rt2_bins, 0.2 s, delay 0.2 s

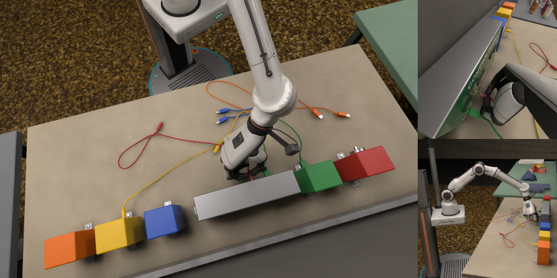R 794 -235 846, 46 10 -88, -33 -91 -27, 0, tips 25 52 155, 26 77 157, 9 65 88, -15 61 79, -32 59 71. Base. Camera 815 -380 1510, -29 16 -94, 60 80 -4

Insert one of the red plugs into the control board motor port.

0 130 128 129 128 128 128 255 128 128 128 128 128 128 128 128 128 128 128 128 128 128 128 128 128 128
